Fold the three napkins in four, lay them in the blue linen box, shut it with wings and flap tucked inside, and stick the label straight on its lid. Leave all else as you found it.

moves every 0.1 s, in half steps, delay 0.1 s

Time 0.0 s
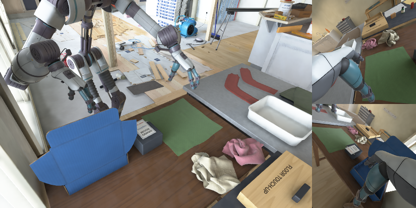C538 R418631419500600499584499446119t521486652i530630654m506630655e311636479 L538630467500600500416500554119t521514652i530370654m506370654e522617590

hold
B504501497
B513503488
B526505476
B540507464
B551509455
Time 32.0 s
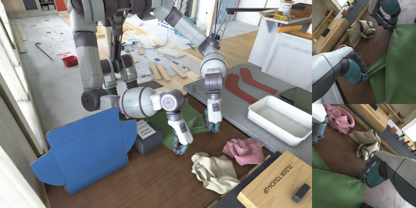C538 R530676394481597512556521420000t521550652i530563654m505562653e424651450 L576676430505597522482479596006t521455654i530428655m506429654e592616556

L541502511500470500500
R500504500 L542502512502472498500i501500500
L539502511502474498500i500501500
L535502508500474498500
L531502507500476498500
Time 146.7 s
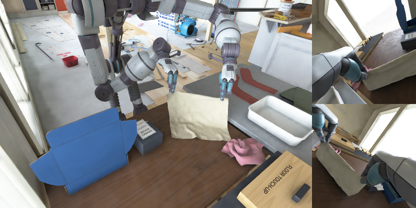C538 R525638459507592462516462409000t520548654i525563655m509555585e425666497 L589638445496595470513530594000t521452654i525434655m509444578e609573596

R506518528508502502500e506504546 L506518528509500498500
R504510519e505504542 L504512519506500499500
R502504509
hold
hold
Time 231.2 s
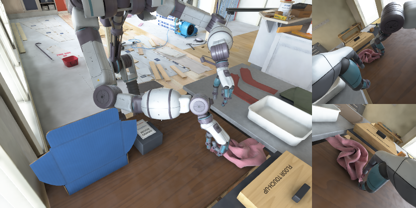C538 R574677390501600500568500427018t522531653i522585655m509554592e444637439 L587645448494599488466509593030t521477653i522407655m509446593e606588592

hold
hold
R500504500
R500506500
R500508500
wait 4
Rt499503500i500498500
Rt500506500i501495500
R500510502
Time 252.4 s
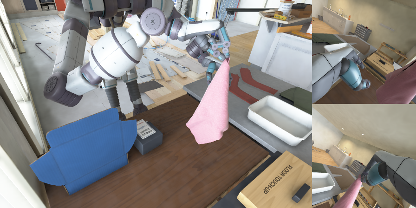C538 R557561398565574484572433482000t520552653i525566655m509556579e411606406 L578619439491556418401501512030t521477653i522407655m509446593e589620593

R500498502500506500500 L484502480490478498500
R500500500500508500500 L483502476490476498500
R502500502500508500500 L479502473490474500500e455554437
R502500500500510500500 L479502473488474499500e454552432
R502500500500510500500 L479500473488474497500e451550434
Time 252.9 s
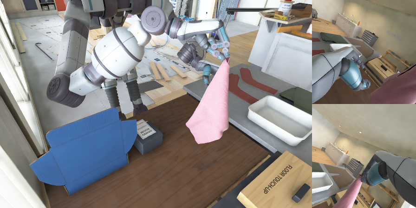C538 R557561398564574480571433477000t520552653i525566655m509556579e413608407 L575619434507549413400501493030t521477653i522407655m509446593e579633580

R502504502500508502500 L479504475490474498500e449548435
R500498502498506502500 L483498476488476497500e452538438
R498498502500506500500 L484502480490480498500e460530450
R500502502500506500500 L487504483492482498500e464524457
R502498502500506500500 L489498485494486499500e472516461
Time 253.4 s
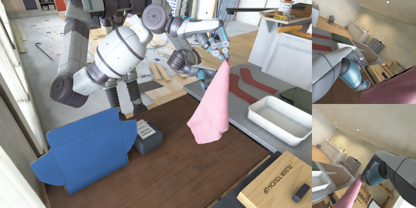C538 R557561398562575476570433473000t520552653i525566655m509556579e415609408 L571619428526541412404501472030t521477653i522407655m509446593e568643566

L490500488496488501500
L494504492
L499498496498498500500
hold
hold
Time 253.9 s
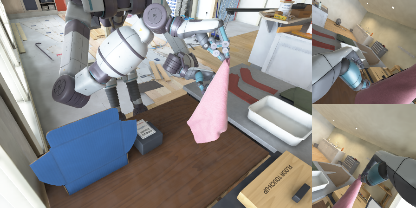C538 R558561399561575474569433471000t520552653i525566655m509556579e416610408 L569618425533538413407500465030t521477653i522407655m509446593e563646559

hold
hold
hold
L501500496
L504500493
L505500487
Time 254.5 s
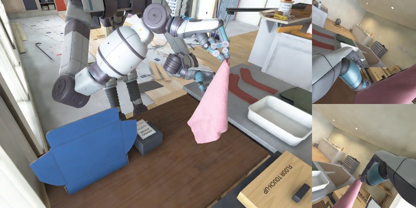C538 R558561399561575474569433471000t520552653i525566655m509556579e416610408 L569618425533538413406500465030t521477653i522407655m509446593e563646559

L505502485500498500500
L503502484
L503500484
L502500482
L500500482e502496484
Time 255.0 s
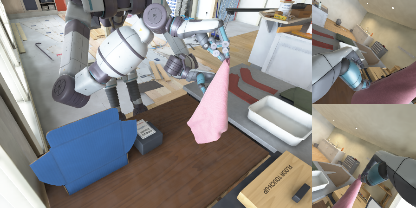C538 R558561399561575474569433471000t520552653i525566655m509556579e416610408 L571618421533538414407500464030t521477653i522407655m509446593e562646556

L496500483
L496500483
L494502482
L492500482
L489500483
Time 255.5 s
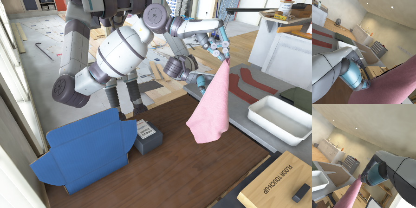C538 R558561399561575474569433471000t520552653i525566655m509556579e416610408 L570619417533538414407500464030t521477653i522407655m509446593e561646552

L489502485
L489502487
L490500490e499498487
L490500490
L492502492
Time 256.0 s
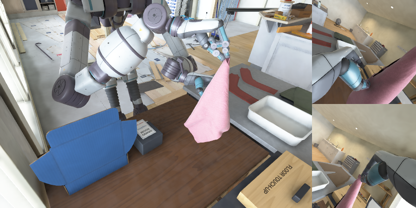C538 R558561399561575474569433471000t520552653i525566655m509556579e416610408 L567619413534538414407500464030t521477653i522407655m509446593e559647548

hold
hold
L500498500
hold
hold
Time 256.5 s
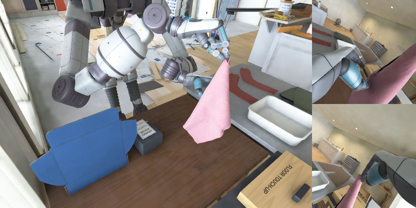C538 R558561399561575474569433471000t520552653i525566655m509556579e416610408 L566619413533538414407500464030t521477653i522407655m509446593e558647547

hold
hold
hold
hold
hold
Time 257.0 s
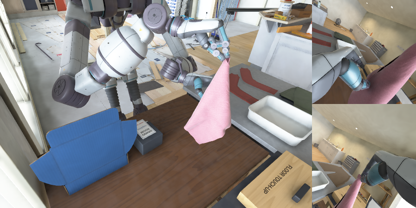C538 R558561399561575474569433471000t520552653i525566655m509556579e416610408 L566619413533538414407500464030t521477653i522407655m509446593e558647546

hold
hold
hold
hold
hold
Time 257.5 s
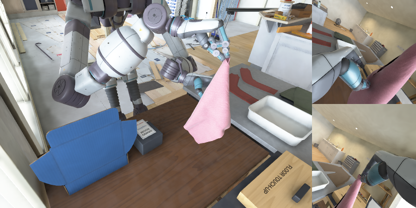C538 R558561399561575474569433471000t520552653i525566655m509556579e416610408 L566619413533538414407500464030t521477653i522407655m509446593e558647546

hold
hold
hold
hold
hold
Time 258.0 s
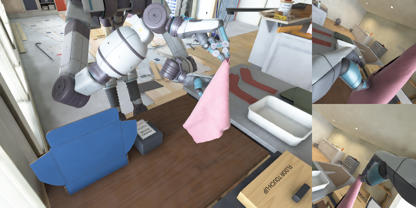C538 R558561399561575474569433471000t520552653i525566655m509556579e416610408 L566619413533538414407500464030t521477653i522407655m509446593e558647546

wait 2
L501502496
L502502492
L503504488
L505504489
L505506485
L506504483
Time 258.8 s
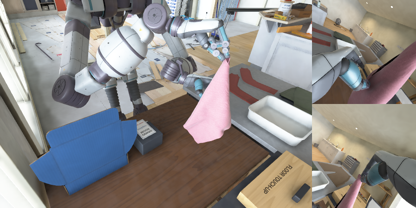C538 R558561399561575474569433471000t520552653i525566655m509556579e416610408 L566620411533538414407500464030t521477653i522407655m509446593e558647545

L504504482
L504506482e504494491
L503506484500502500500e506494491
L505504485
L505504489
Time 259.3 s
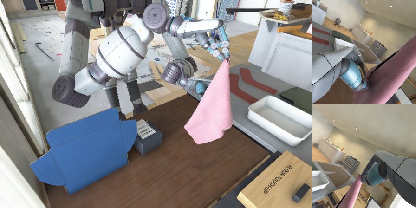C538 R558561399561575474569433471000t520552653i525566655m509556579e416609408 L568621406533537413407500464030t521477653i522407655m509446593e558646542

L502500490
L501500496
hold
hold
L500500500
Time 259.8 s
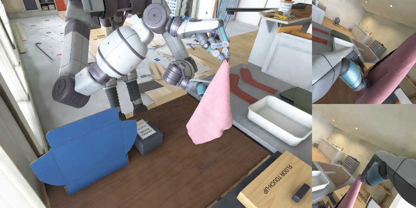C538 R558561399561575474569433471000t520552653i525566655m509556579e416610408 L568621404533538413406500465030t521477653i522407655m509446593e558646541

hold
hold
hold
hold
hold
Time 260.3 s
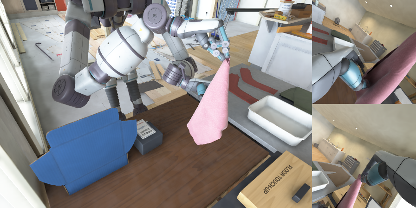C538 R558561399561575474569433471000t520552653i525566655m509556579e416610408 L568621404533538413406500465030t521477653i522407655m509446593e558646541

hold
hold
hold
hold
hold
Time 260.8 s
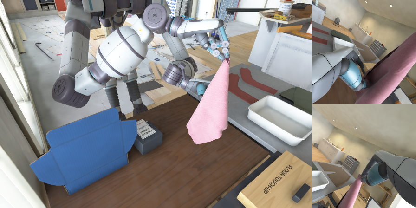C538 R558561399561575474569433471000t520552653i525566655m509556579e416610408 L568621404533538413406500465030t521477653i522407655m509446593e558646541

L498496500t500495500i500502500
L498492502t500493500i500505500
L496490501t500493500
L496492501t500495500i501505500
L496492501t500496500i501505500
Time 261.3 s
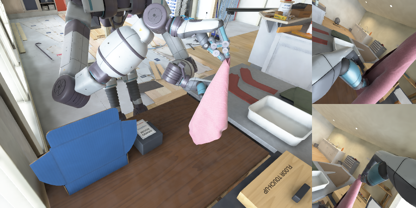C538 R558561399561575474569433471000t520552653i525566655m509556579e416610408 L568620405533538413406500465022t522471653i522411655m509446593e558646541

L498492502t500496500
Lt500496500i500504500
L500498500t500495500i500504500
Lt499495500i500504500
Lt499495500i500504500
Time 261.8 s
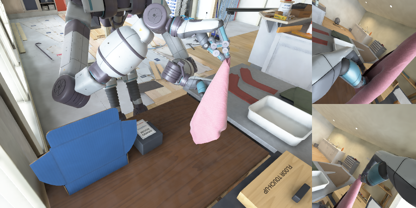C538 R558561399561575474569433471000t520552653i525566655m509556579e416610408 L567619405533538413406500465013t522465654i523417655m509446593e557646540

Lt500495499i501504500
Lt500495499i500504500
Lt500495500i500504500
Lt500497500i500504500
Lt500497500i501504500
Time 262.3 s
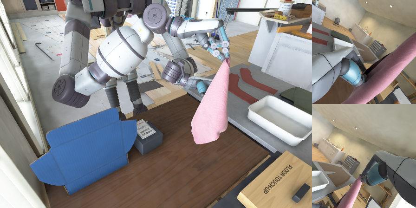C538 R558561399561575474569433471000t520552653i525566655m509556579e416610408 L567619405533537413406500465003t521458653i523423655m509446593e557646540

Lt500496500i501504500
Li501504500
Lt500496500i500504500
Lt500496500i500504500
Lt500496500i500504500
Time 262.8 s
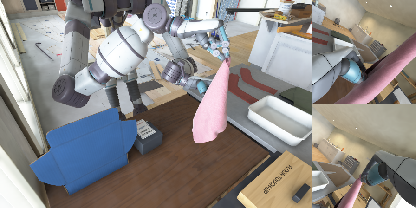C538 R558561399561575474569433471000t520552653i525566655m509556579e416610408 L567619405533538413406500465000t522453653i525429655m509446593e557646540

Lt500496500i501505500
Lt500495500i501505500
Lt500494499i501506499
Li501507498
Lm500500499
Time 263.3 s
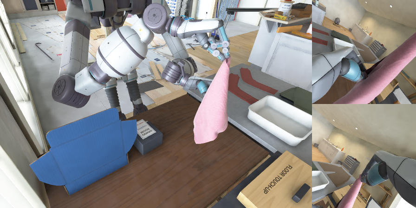C538 R558561399561575474569433471000t520552653i525566655m509556579e416610408 L567619405533538413406500465000t521451654i525432656m509446593e557646540

Lt501491497i502510497m500500497
Lt501488496i502513496m500501496
Lm500501496
Lm500500496
Lm500500496
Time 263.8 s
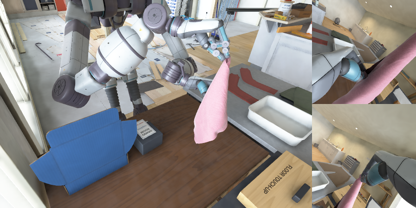C538 R558561399561575474569433471000t520552653i525566655m509556579e416610408 L567619405533538413406500465000t522451654i525432656m509446590e557646540

Lm500500496
Lm500500496
Lm500500496
Lm500500496
Lm500500497
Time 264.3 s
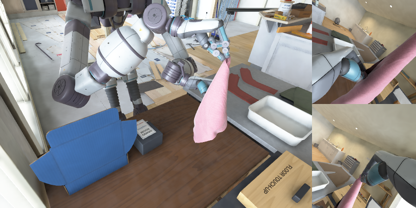C538 R558561399561575474569433471000t520552653i525566655m509556579e416610408 L567619405533538413406500465000t521451654i525432656m509446583e557646540

Lm500499497
hold
L502498500500502498500m500498498
R496502501 L513494505502508498500
R491502502500502500500 L525490508506516501500e540482532
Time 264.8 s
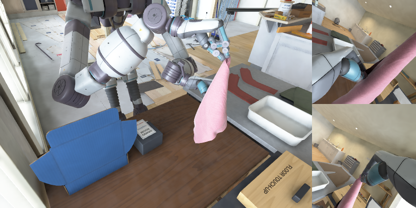C538 R557561399561575474569433471000t520552653i525566655m509556579e416610408 L567619405532538413406501466000t521451654i525432656m509445579e558645541

R489504504 L530488511508520502500e551476538
R491504504 L530488511508522502500e550472540
R489506504 L530490511508522502500
R489504502 L531486509508522502500
R487506501500502500500 L529488509510522502500
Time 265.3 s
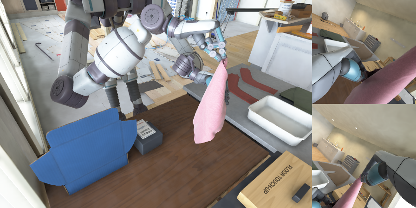C538 R555562399561575473568433470000t520552653i525566655m509556579e414611409 L574616407517543411402501482000t521451654i525432656m509444578e568640549

R489506502 L527488508510522502500
R489504504 L525486506508522502500
R488506506 L525488506508522502500e546460533
R487506505500502500500 L524486503508522500500
R489506504 L520486500510524500500
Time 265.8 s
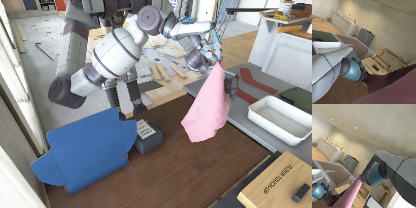C538 R552564400561575473568433470000t520552653i525566655m509556579e411612410 L580613408500550413400501501000t521450654i525432656m509444578e579632557

R489508504 L517488498509524498500
R489508504 L517488498508524494500
R487508505 L517488498508524490500
R487508505500502500500 L515486497507524489500
R487510505 L515486497508524490500e537452519
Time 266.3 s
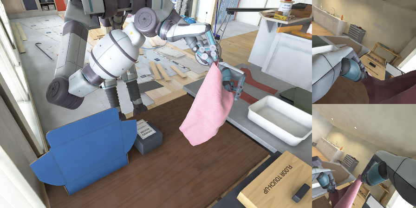C538 R549565401561574472568433469000t520552653i525566655m509556579e408614411 L583610408486557419402506521000t521450654i525432656m509444578e588622563

R487510503502502502500e484500498 L515488495508524492500e537450517
R487508503 L518484494508524490500
R487510505 L516488493508526490500
R486512507 L513488495508526490500
R487510505500502502500 L513486495508526490500
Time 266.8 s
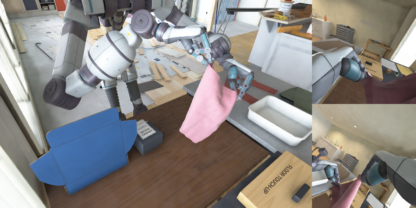C538 R546568403560575472568434468000t520552653i525566655m509556579e405614411 L586608407475564428410512542000t521450654i525432656m509444578e597611566

R486512507502502502500 L512486494508526490500
R486512507 L512484494508526490500
R486512507 L512484494508526490500
R486512507 L510484494507526489500
R486514507500502502500 L507484495506526491500e521452497
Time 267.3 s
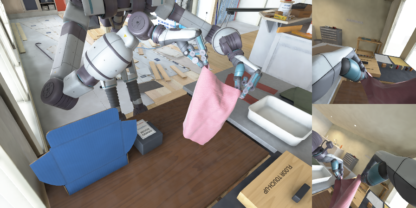C538 R542571404559576472568435467000t520552653i525566655m509556579e401616412 L589604406467572439423516561000t521450654i525432656m509444578e603600567

R486512509 L505484497507526489500
R486512509502502502500 L507482497507524489500
R486512509 L502484498505524487500
R484514507502502502500 L498484498501522486500
R484514509 L496484499498520483500
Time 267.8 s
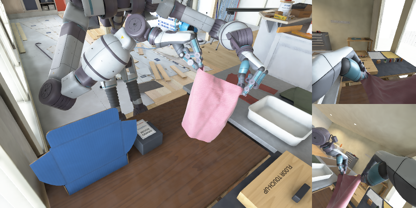C538 R539574407557577471569436466000t520552653i525566655m509556579e398618414 L590601406463578450440520577000t521450654i525432656m509444578e607590566

R484514509502502502500 L496486499494520482500
R485512511502502502500 L496484501494520482500
R487512511502502502500 L496484501495520485500
R487514511 L496482501495520485500
R485516511502502502500 L494486499495520485500
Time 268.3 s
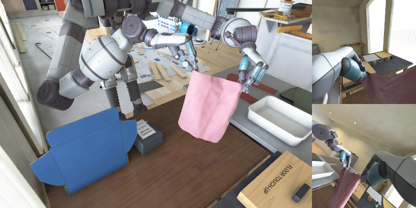C538 R535578409556578471569437464000t520552653i525566655m509556579e395620415 L588597406467582453458532585000t521450654i525432656m509444578e608586566

R483514511 L492486500495518485500
R485512511502502502500 L490484500495518485500
R485512511 L489482502495518485500
R485514511502502502500 L487484501495518485500
R485514511 L487486501495516487500
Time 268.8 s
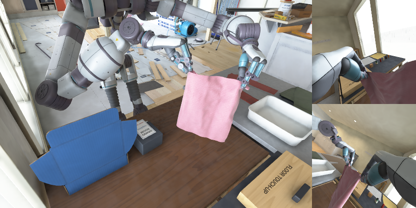C538 R531581412554579471569439462000t520552653i525566655m509556579e391621417 L586593406471584454476540589000t521450654i525432656m509444578e609582566

R485514511502502502500 L488484499497516487500
R485514511 L490484500497516487500e503482495
R488514510502500502500 L487484501497518485500
R487512511500500502500 L487486503495518485500
R487514511501502504500 L485486503497516487500
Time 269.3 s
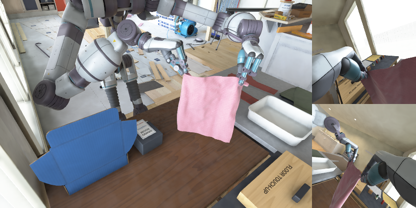C538 R527585414553580471570440461000t520552653i525566655m509556579e387623419 L584589406475586455495545589000t521450654i525432656m509444578e610579565

R487512511 L487486501496514489500
hold
hold
R500500500
hold
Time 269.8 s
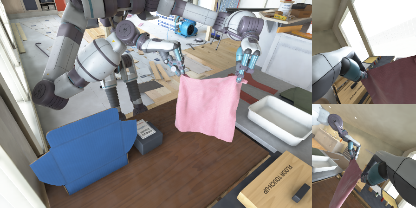C538 R525587416551581471571441460000t520552653i525566655m509556579e386623420 L582587407477586455505547588000t521450654i525432656m509444578e610578564

hold
hold
hold
hold
hold
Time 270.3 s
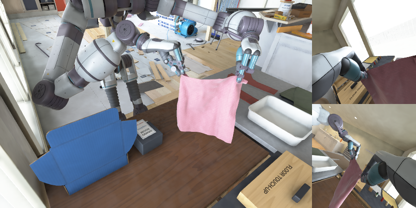C538 R525587416551581471571441460000t520552653i525566655m509556579e386623420 L582587407477586455504547588000t521450654i525432656m509444578e610578564

hold
hold
hold
hold
hold
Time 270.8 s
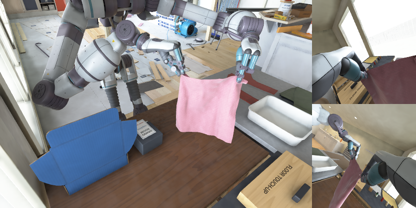C538 R525587416551581471571441460000t520552653i525566655m509556579e386623420 L582587407477586455504547588000t521450654i525432656m509444578e610578564

hold
hold
hold
hold
hold
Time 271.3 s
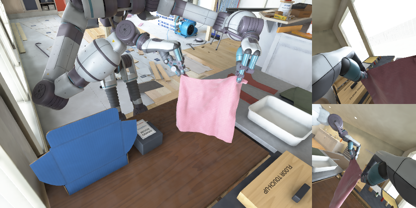C538 R525587416551581471571441460000t520552653i525566655m509556579e386623420 L582587407477586455504547588000t521450654i525432656m509444578e610578564

hold
hold
R500500500497494503500
R500500500496488509500 L498500500500502498500
R500500498495486513500 L498500500502502498500
R500500498495484515500
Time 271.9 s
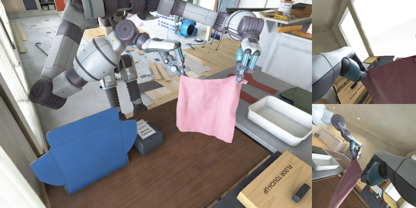C538 R525587416549583472575444465000t520552653i525566655m509556579e385621419 L581587407478587455506547588000t521450654i525432656m509444578e610578564

R500500498495484515500 L500502498
R500498500495484515500 L500502498502500498500
R502500500495484515500e496460472 L498502500502502498500
R500500500495482515500 L498500500
R500500498495482515500
